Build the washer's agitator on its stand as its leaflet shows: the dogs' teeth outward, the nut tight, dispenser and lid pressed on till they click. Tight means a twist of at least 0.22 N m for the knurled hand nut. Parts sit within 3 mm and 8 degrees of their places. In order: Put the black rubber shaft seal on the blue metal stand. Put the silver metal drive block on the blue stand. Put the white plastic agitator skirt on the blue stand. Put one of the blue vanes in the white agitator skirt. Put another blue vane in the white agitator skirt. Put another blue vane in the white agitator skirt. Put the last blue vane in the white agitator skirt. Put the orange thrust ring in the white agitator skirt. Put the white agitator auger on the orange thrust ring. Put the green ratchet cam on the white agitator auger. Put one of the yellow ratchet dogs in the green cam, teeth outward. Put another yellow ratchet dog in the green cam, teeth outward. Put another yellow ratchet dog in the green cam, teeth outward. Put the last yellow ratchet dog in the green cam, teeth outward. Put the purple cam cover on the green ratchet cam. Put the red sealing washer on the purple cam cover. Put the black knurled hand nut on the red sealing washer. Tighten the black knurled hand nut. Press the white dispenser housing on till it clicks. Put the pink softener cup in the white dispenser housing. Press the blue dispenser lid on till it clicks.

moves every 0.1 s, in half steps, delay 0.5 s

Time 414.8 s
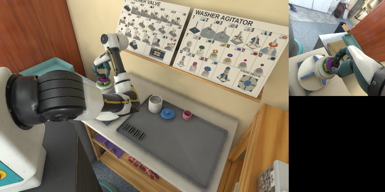C543 R446632436500600500401500511029t515527624i524570625m506571625r490540566l479539560e484619370

R498496499500588500500t504532485i495480493m500483493r500500497l500500498
R498498499499586498500t504528488i495482494m499485494r500500497l500500498
R498498499499588496500t503525490i497483495m499487495l500500498
R499498498499590496500t503522492i498485495m499489496r499501497l500501498
R499498498499592498500t502521492l500501498
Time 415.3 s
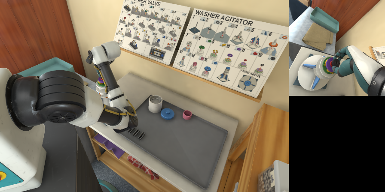C543 R446632436499600500445500584022t515531624i526567626m506568625r491540562l479539556e482630357

R499498498499596498500t502518494i498487496m500491497
R499498498499598496500t502514496i497490497m500493498r500501498l500501498
R499496498499594496500t502516495i497490497
R499496498499562498500t502521493i497487496m500491497r500502499l500501499
hold
